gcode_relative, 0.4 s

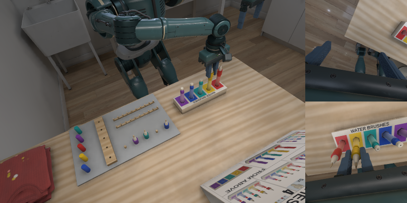R 499 4 134, 1 0 -100, -19 -98 0, 20. L 463 278 244, 0 0 -100, 0 -100 0, 110. Base. Camera 829 -492 640, -57 32 -75, 62 77 -14

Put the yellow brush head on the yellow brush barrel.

T1 G91 G1 X0.1 Y-0.4 Z-7.7 A-0.2 B0.2 C45.8 S9.8
